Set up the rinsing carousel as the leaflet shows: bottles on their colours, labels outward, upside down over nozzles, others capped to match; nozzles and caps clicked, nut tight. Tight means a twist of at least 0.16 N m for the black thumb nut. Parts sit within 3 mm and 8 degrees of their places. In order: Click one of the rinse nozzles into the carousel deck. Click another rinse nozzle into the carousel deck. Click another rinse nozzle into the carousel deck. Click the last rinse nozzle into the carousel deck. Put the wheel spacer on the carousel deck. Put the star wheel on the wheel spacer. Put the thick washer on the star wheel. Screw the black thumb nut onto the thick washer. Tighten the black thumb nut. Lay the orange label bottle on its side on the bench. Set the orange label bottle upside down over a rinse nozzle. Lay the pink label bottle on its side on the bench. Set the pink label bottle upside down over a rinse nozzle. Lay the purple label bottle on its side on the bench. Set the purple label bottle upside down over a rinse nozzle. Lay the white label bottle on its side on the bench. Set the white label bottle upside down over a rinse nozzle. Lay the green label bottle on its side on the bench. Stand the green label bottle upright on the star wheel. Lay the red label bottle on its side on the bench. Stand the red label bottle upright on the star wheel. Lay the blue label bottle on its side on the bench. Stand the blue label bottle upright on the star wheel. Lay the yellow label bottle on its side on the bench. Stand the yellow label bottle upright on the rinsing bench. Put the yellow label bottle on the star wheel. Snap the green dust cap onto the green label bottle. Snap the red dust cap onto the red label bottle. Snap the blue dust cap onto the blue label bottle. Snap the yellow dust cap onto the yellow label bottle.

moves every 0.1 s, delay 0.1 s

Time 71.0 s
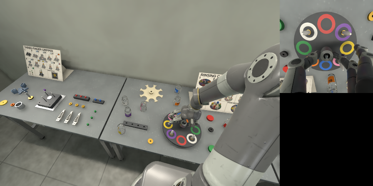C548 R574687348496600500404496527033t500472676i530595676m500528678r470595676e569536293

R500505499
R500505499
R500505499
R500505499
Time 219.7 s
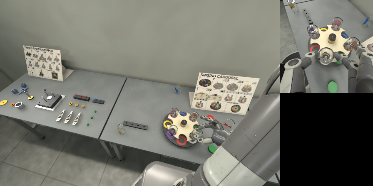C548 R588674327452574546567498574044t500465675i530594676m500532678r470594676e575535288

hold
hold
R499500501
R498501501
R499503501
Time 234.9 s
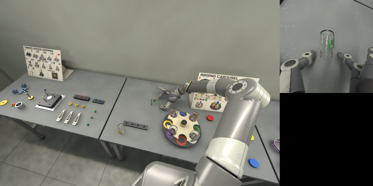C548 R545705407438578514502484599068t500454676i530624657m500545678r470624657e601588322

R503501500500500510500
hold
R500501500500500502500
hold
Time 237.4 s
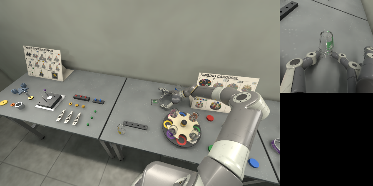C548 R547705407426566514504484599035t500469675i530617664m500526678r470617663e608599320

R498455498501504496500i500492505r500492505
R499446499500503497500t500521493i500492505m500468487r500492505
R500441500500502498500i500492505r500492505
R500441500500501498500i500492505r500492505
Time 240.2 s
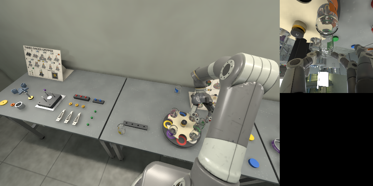C548 R597669344512574434599497514034t500469675i530596676m500526678r470594676e573555316

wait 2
R501501500
R501502499
R500503499
R500504500
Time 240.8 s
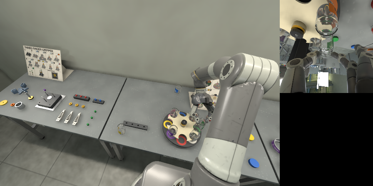C548 R598670344512574434599498515034t500469675i530596676m500526678r470594676e574555316

R500505500
R500506500
R500506500
R500505500
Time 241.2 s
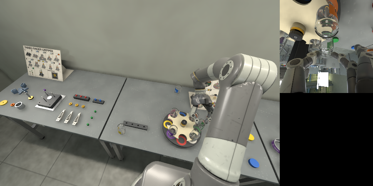C548 R598672344512574434599498515034t500469675i530596676m500526678r470594676e574556317

R499505500
R499505500
R500505500
R500505500
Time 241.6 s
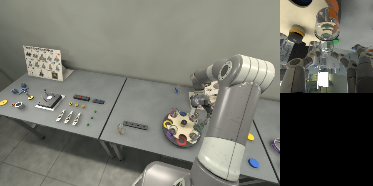C548 R597674344512574434599498515034t500469675i530596676m500526678r470594676e574557318

R500506500
R499505500
R499505500
R499505500
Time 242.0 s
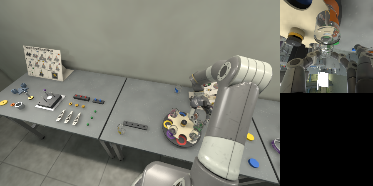C548 R597677344512574434599498515034t500469675i530596676m500526678r470594676e575558319

R500505500
R500506501
R500506500
R500503500
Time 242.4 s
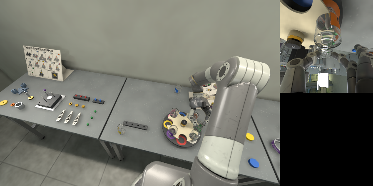C548 R597679344512574434599498515034t500469675i530596676m500526678r470594676e575560320

hold
hold
Rt500512497m500482495
Rt500501500m500498500
Rt500499500m500501500
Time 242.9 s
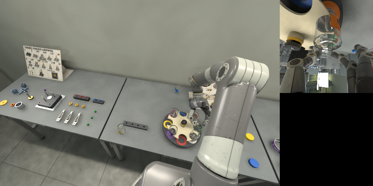C548 R597680344512574434599498515035t500469675i530596676m500527678r470594676e575560320

Rt500497500m500502500
Rt500496500m500503500
Rt500493500i500507497m500508500r500507497
Rt500485500i500516491m500516499r500516491
Rt500488500i500517490r500517491
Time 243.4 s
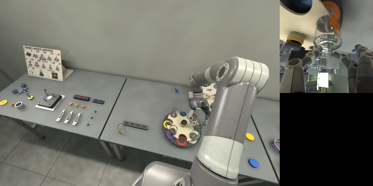C548 R597680344512574434599498515047t500463676i530600675m500533679r470597675e575560320

Rt500491500i500514491m500509500r500516490
R500500500i500512491r500514490
Ri500509492r500512490
Rr500509493
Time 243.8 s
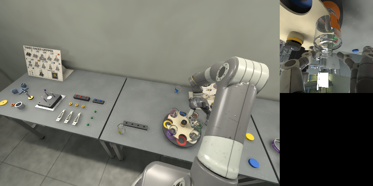C548 R597680344512574434599498515069t500453676i530618663m500545678r470617663e575560320

R500494500i500505496
R500480500500502500500r500503498
R506471500499508500500
R517472500498517500500i500505496
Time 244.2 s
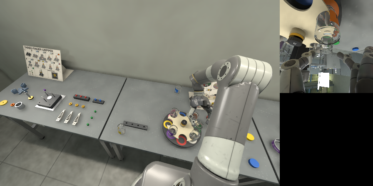C548 R597674344510574434599497512069t500453676i530620661m500545678r470625657e574558319

R529482501496526501500e526514500
R538494501495533502500i500503497e538529505
R543503500495537502500e543537505
R544508499495538502500i500501499e546542503
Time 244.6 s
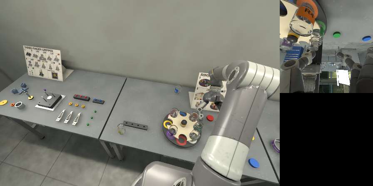C548 R610668345481571432596498471069t500453676i530624658m500545678r470625657e584562318

R544509499495538503500e548544497
R545510498496538504500
R544511497497538505500
R543510497497538505500
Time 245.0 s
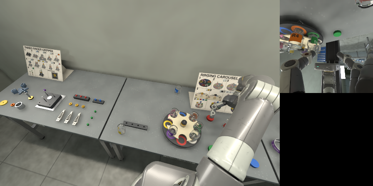C548 R628671345442565450564498423069t500453676i530625657m500545678r470625657e604581316

R543510497498538505500
R543510496499538505500
R540509496500536505500
R536508497500533505500
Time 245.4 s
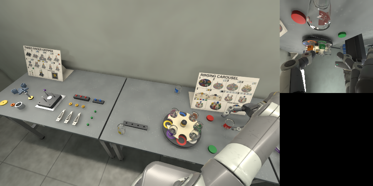C548 R646675345420558488513498401069t500453676i530625657m500545678r470625657e621599305

R533508498501530504500
R530509497502528503500
R528509497502527503500
R527509498502526503500
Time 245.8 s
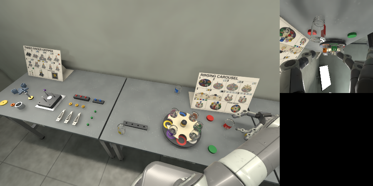C548 R660679344419553525470498405069t500453676i530625657m500545678r470625657e629606295

R524512498501523502500
R516515498501516501500
R508514499501509501500
R504509500500504500500
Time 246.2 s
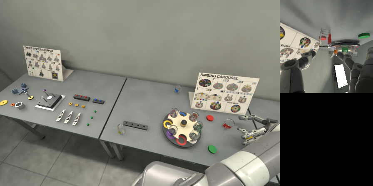C548 R668684344427550547445498417069t500453676i530625657m500545678r470625657e632606291

R502503500
hold
hold
hold
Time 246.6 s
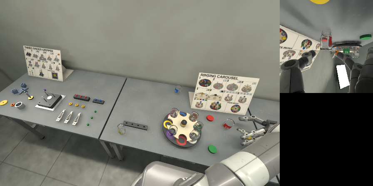C548 R669685344428550549443498418069t500453676i530625657m500545678r470625657e632607290

R492514505500501500500t500505500m500495500
R484526511
R482527513500501500500t500505500m500495500
R484520511t500505500m500495500
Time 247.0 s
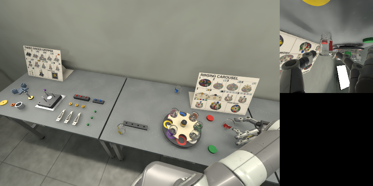C548 R665692348429550549442498418062t500456676i530625657m500541678r470625657e631608293

R488512507t500505500m500494500
R493506505t500505500
R497502502t500505500m500494500
Rt500505500m500494500
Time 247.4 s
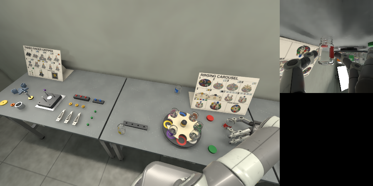C548 R660697350429550550442498419052t500461676i530625657m500536678r470625657e629609296

Rt500505500m500494500
R499497501500499500500t500503499m500495498
R494487503498493498500t500508498i500495505m500487496r500497503
R487475507496484495500t500513496i500493506m500478493r500493506
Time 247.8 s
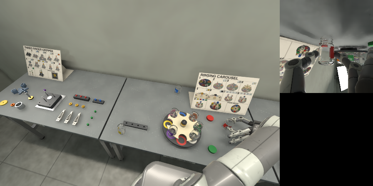C548 R660696351428550548443498418048t500463676i530625657m500534678r470625657e629608297

R475468514495474491500t500515496i500493506m500477493r500491508
R465468518495467488500t500515496i500492506m500477493r500492507
R459469521495463486500i500492506r500492506
R456470521496462485500i500492506r500492506
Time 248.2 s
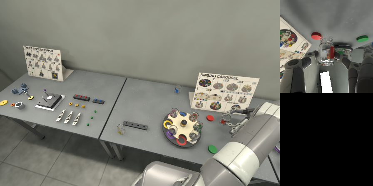C548 R648684356424564514480498402045t500464675i530616664m500532678r470616664e621599306

R455471520498462485500i500492505r500494504
R454472519500462486500i500492505
R454476519502462486500i500493505e446460520
R454480519504462486500i500492504r500497502e443459513
